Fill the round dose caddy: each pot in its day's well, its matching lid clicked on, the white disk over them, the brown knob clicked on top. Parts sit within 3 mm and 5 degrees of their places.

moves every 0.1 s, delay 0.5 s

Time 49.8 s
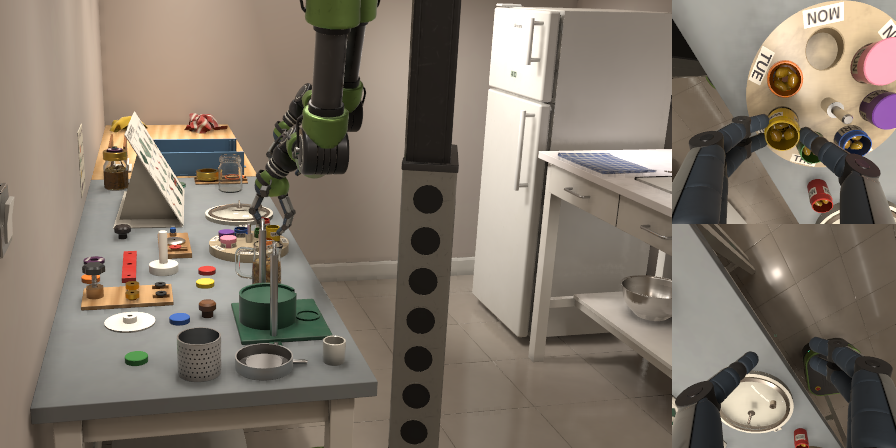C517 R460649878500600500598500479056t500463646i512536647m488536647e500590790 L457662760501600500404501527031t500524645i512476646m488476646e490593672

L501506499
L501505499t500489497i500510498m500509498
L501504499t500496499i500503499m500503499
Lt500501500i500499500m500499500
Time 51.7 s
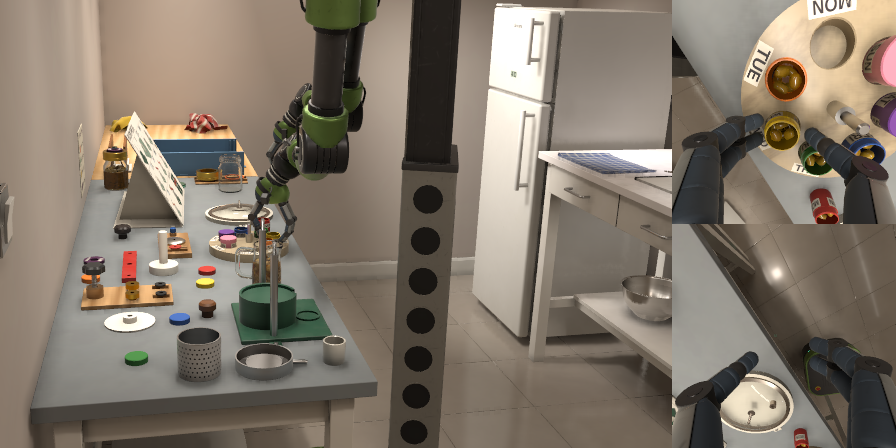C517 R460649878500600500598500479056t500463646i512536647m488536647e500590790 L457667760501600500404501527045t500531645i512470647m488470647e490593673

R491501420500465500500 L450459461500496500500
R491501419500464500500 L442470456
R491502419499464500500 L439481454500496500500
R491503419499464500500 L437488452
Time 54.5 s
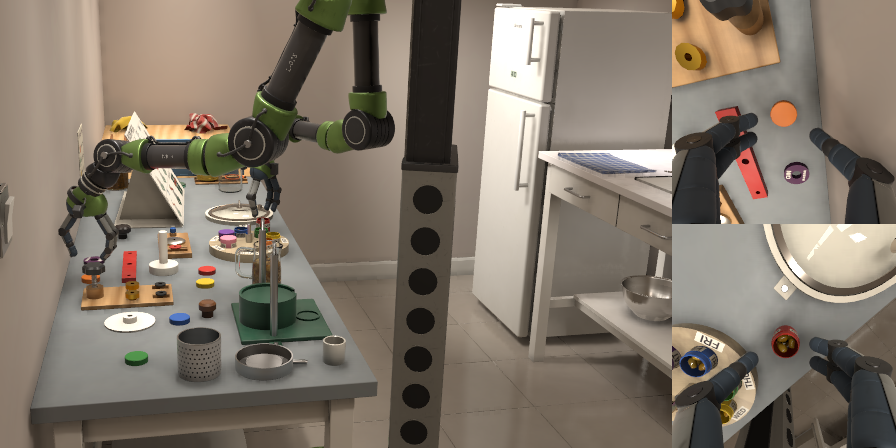C517 R448660799500600500550500587056t500463646i512536647m488536647e517594753 L358659692499600500400499507057t500537645i512464647m488463647e457587665

hold
Lt500502499
hold
hold
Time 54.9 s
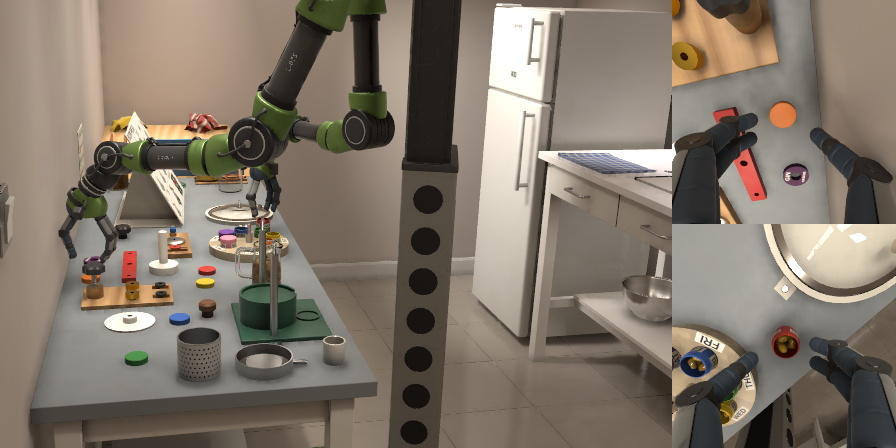C517 R447660799500600500550500587056t500463646i512536647m488536647e517594753 L358660692498600500400498507057t500538646i512464647m488463647e457587665

R501508499t500502500i500499500m500499500
R501517499t500507499i500495500m500495500
R501523499t500505500
R500523499t500505500i500495500m500495500
R500516499t500505500i500495500m500495500
Rt500505500i500495500m500495500
R501503499t500505500i500495500m500495500
Rt500505500i500495500m500495500 Lt500503500
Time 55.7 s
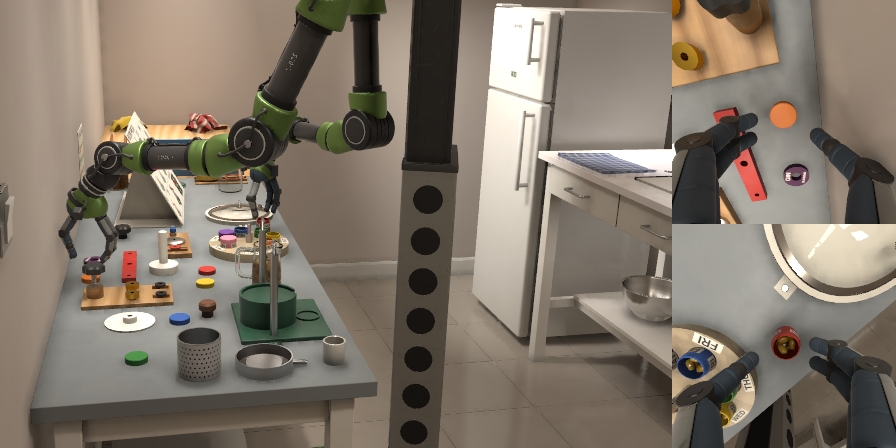C517 R447663799500600500550500587050t500466645i512534647m488533647e516594753 L358660692498600500400498507057t500538645i512464647m488463647e457587665

Rt500505500i500495500m500495500
Rt500501500i500495500m500495500
Rt500504499i500497499m500497499
Rt500511497i500492498m500493498
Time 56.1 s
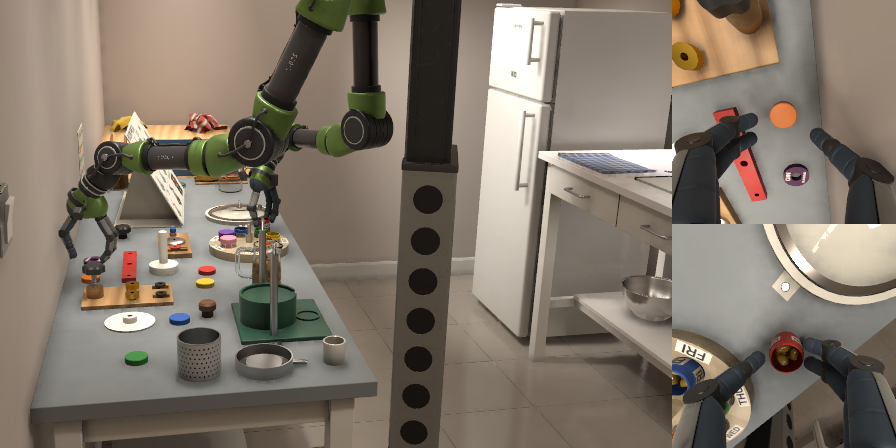C517 R447668799500600500550500587039t500472646i512528647m488528647e516594754 L358660692498600500400498507057t500538645i512464647m488463647e457587665

Rt500517494i500489496m500489496
Rt500517494i500488496m500488496
R500498500500499500500t500517494i500486496m500487496
R500487499 L499499500500499498500
R500474498500497500500 L499499500500499497500
R498455494500494500500
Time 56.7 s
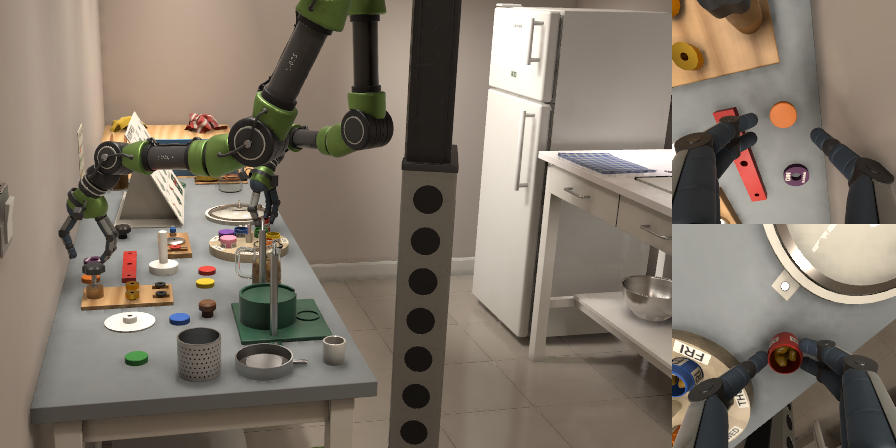C517 R447668799500600500550500587031t500476645i512524647m488524647e516594754 L358660692498600500400498507058t500538646i512464647m488463647e457587665

R495442488500490499500
R487438474500488499500
R481444459500486499500
R475461443500486500500 L498500500
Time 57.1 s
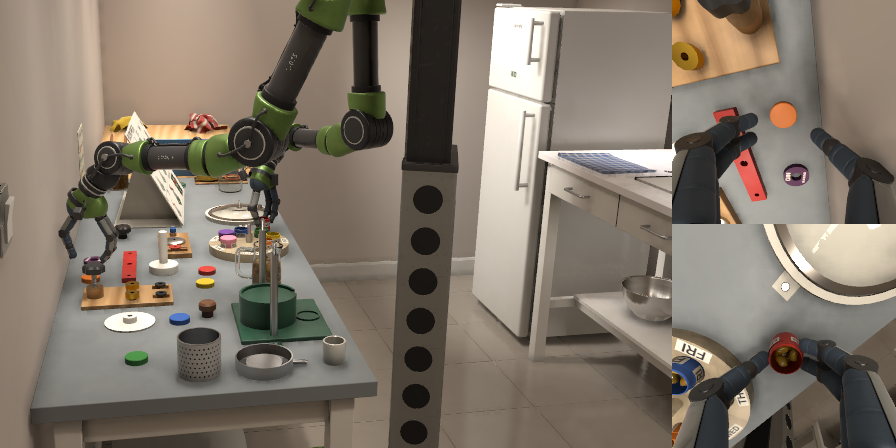C517 R447665799500600500549500587031t500477645i512524647m488524646e516594754 L358660692499600500400499506058t500538646i512464647m488463647e456587665

R474477432500485500500
R480490423499485500500 Lt500502499
R488497419499485500500
R502500417499486500500
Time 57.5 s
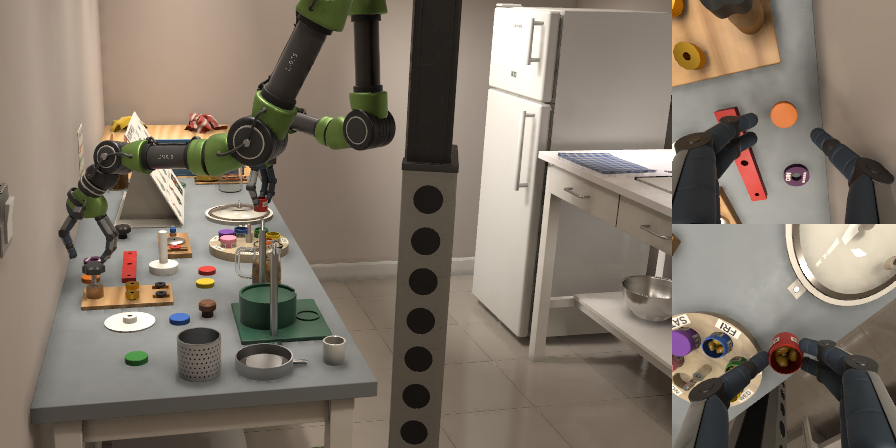C517 R444647793500600500539499592031t500477645i512524647m488524646e517594754 L358660692499600500400499506058t500538646i512464647m488463647e456587665

R513503418499486500500 Lt500503500
R520512424499486500500 Lt500504500
R521521434499487500500
R517529454499490500500
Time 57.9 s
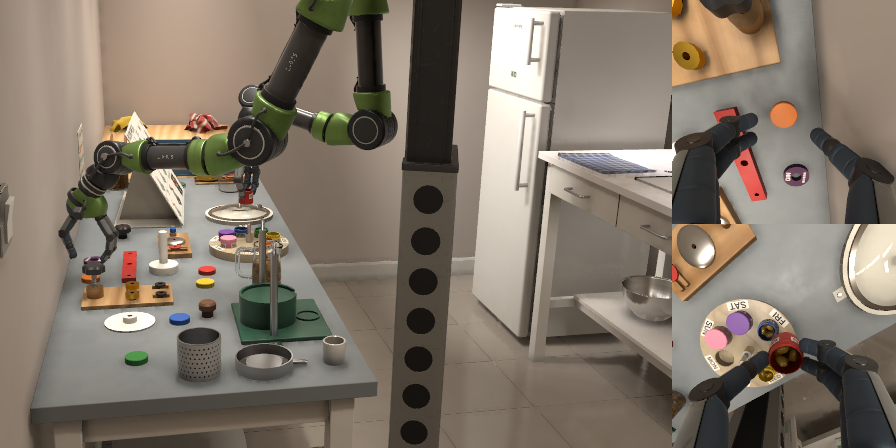C517 R437642771501600501523499597031t500477645i512524647m488524646e520594757 L358660692499600500400499506057t500537645i512464647m488463647e456587665

R510531473
R505524489499497500500
hold
hold
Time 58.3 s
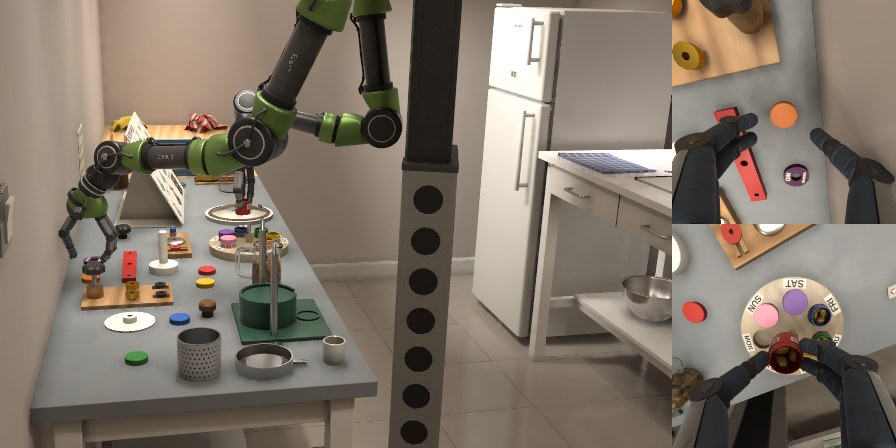C517 R440644747501600501508499600031t500477645i512524647m488524646e527593762 L358660692499600500400499506057t500538645i512464647m488463647e456587665

R500502499 L498499500
hold
hold
hold
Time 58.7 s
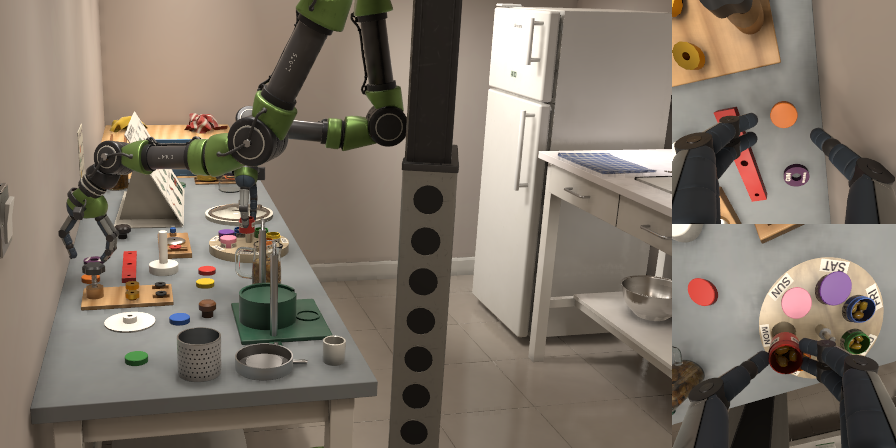C517 R442652741501600501503499600031t500477645i512524647m488524646e528593764 L358660692499600500400499506058t500538645i512464647m488463647e456587665

Lt500504500
hold
R499500499
Lt500503500
hold
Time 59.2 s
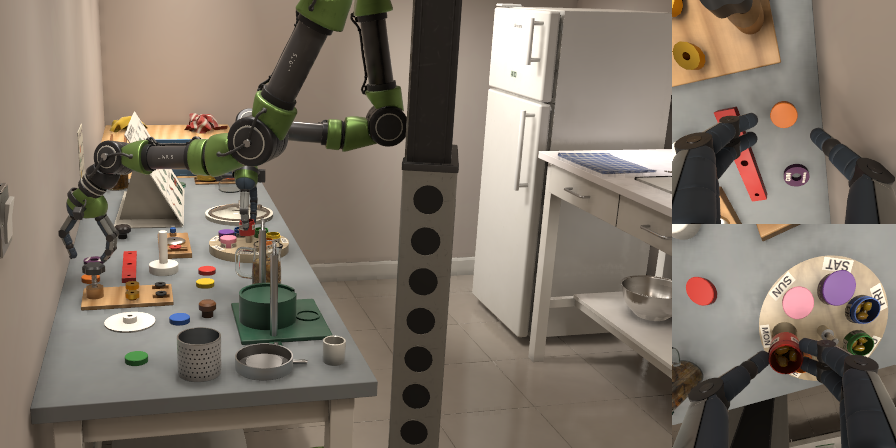C517 R442652741501600500503500600031t500477645i512524647m488524646e528593764 L358660692499600500400499506058t500539646i512464647m488463647e456587665

hold
R500500500
Lt500502500
hold
R500505499
R500514499
R499522499
R499525499 Lt500502499
R499521499
R500514499 Lt500502499
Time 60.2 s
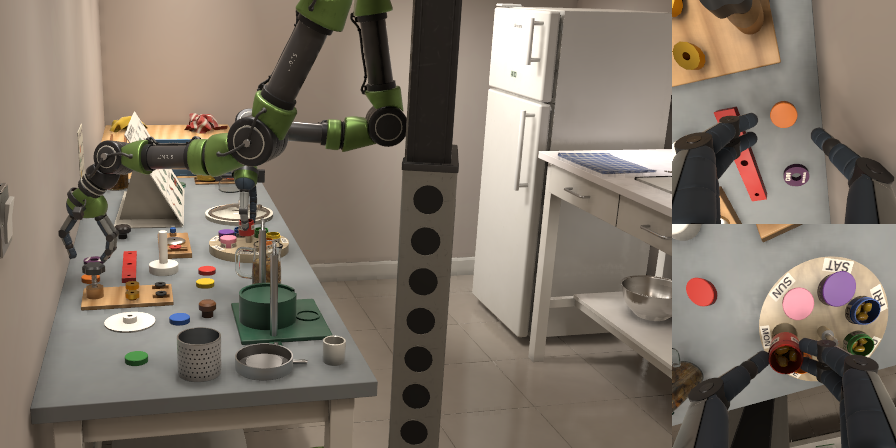C517 R442653741501600500503500600031t500477645i512524647m488524646e528593763 L358660692499600500400499506058t500539646i512464647m488463647e456587665

hold
hold
Lt500503500
hold
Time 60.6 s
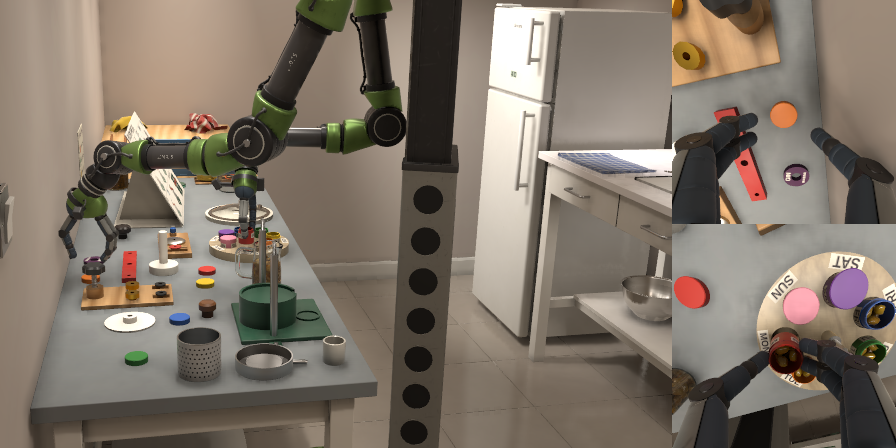C517 R442659741501600500503500600031t500477645i512524647m488524646e527593763 L358660692499600500400499506058t500538646i512464647m488463647e456587665

hold
R501501500 Lt500503500
R501502500
R501504500
R500505500
R500506500
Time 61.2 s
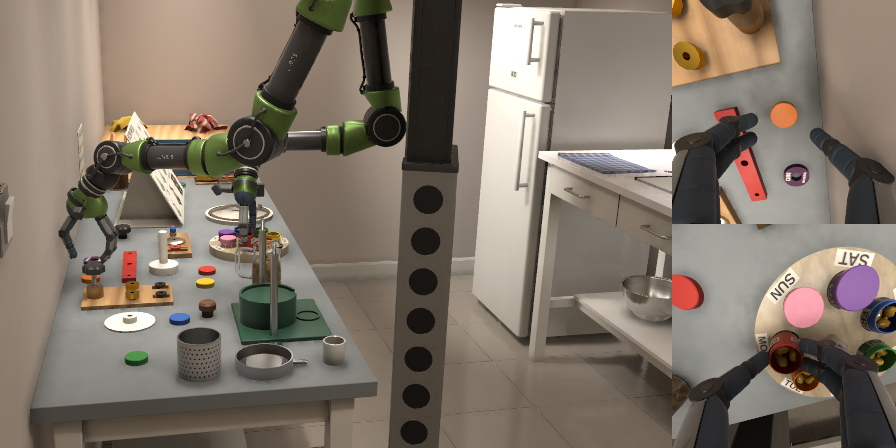C517 R442661740501600500503500600031t500477645i512524647m488524646e527593763 L358660692499600500400499506058t500538645i512464647m488463647e456587665

R500506500
R500507499
R500507499
R500507499
R500506499
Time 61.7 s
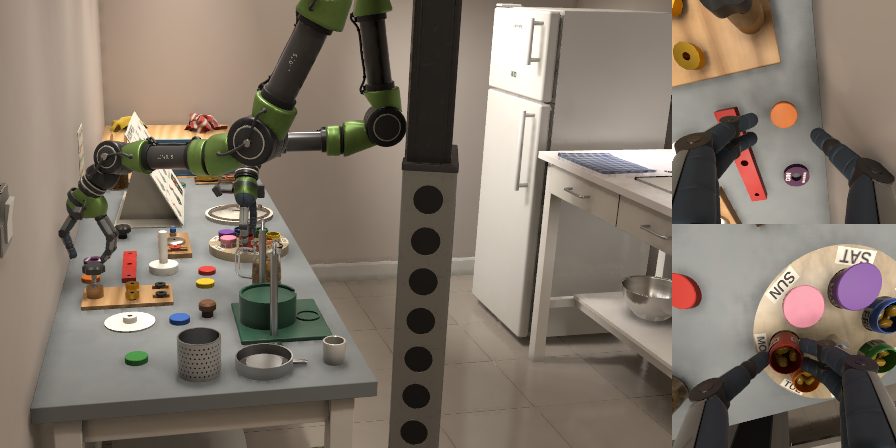C517 R442663741501600500503500600031t500477645i512524647m488524646e527593763 L358660692499600500400499506058t500538646i512464647m488463647e456587665

R500505500t500508498i500493498m500493498
Rt500499500i500499500m500499500
Rt500499500i500502500m500502500
Rt500498500i500503500m500503500
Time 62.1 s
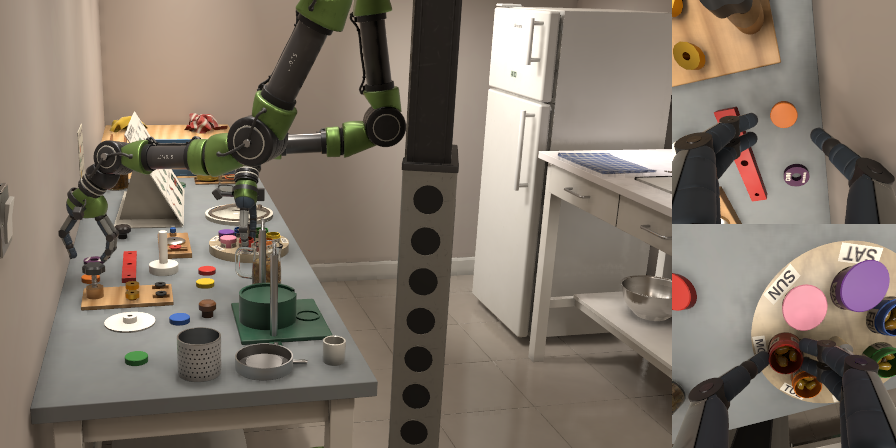C517 R442665741501600500503500600031t500477645i512524647m488524646e527593763 L358660692499600500400499506058t500538646i512464647m488463647e456587665

R500500499t500497500i500504500m500504500
Rt500495500i500505500m500505500
Rt500495500i500503500
hold
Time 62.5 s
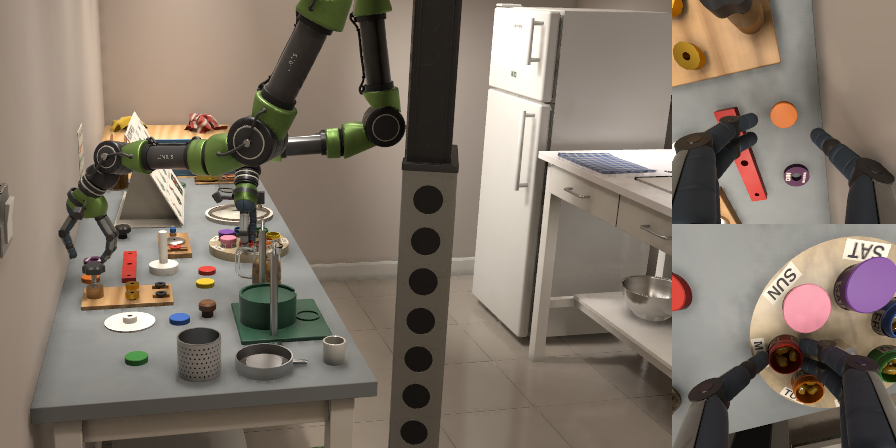C517 R442666741501600500503500600033t500475645i512525647m488524647e526593763 L358660692499600500400499506058t500538646i512464647m488463647e456587665

Rm500501500
hold
hold
hold
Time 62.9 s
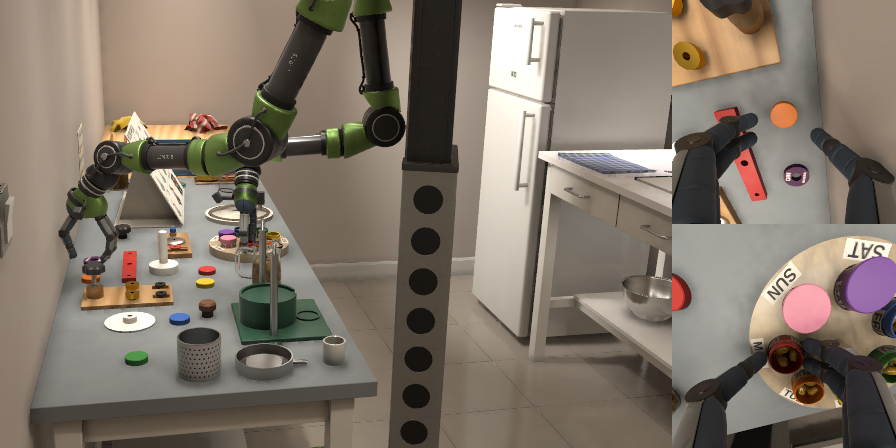C517 R442666741501600500503500600042t500471645i512530647m488529647e526593763 L358660692499600500400499506058t500538646i512464647m488463647e456587665

R500488500 L501489495501494498500
R498476497500501500500t500496500i500504500m500504500 L505478488501488498500
R490466484500507501500t500493500i500507500m500506500 L512464474501478498500
R481464468500514501500t500494500m500506500 L520456461501471499500
R471472450500520501500 L527454450500466499500
R463483439500522501500 L532459446500466499500
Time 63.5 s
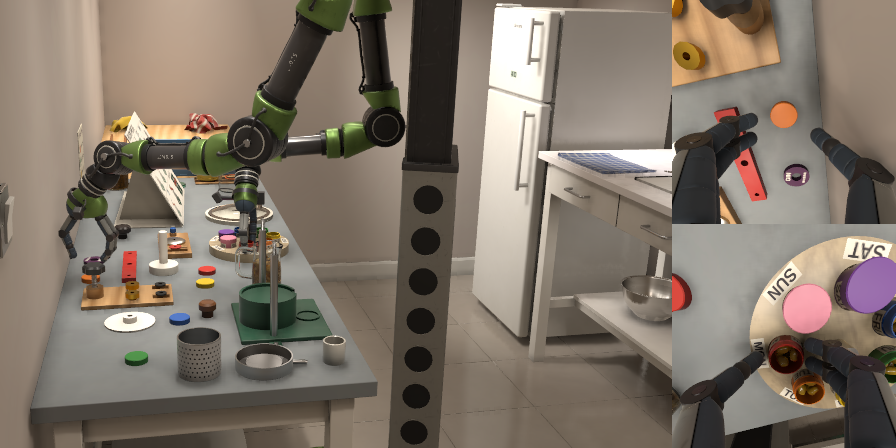C517 R442666741501600500503500600045t500469645i512530647m488530647e526593763 L358659692500600500400500506058t500538646i512464647m488463647e456587665

R461495435499523500500 L528471454500471499500t500499500
R462504437499522501500 L522483465500478499500t500498500
R471512451499518501500 L514493480
R480517466499513501500 L508497490500493499500
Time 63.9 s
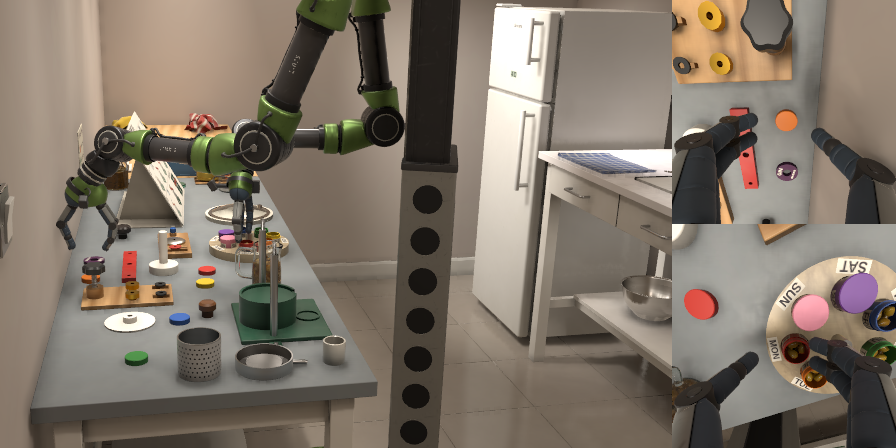C517 R437656734500600501514499599057t500462645i512536647m488536647e524594765 L362648682500600501402501480060t500540645i512464647m488463647e462589661

R490515482499508501500
hold
hold
hold
